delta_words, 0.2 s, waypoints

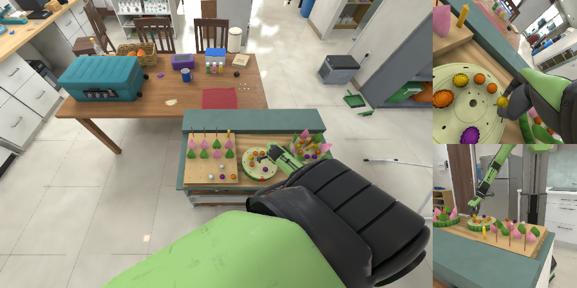R 308 805 427, 22 97 -2, 8 0 100, 14, tips 15 26 124, 16 65 125, 6 45 63, -10 42 56. Base. Head -28 58. Camera 896, 0 85 53, 100 0 0

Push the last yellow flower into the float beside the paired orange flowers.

R down 4 tipaway 0 close 14t501513496i502487496m500500500r500500500 B500500500
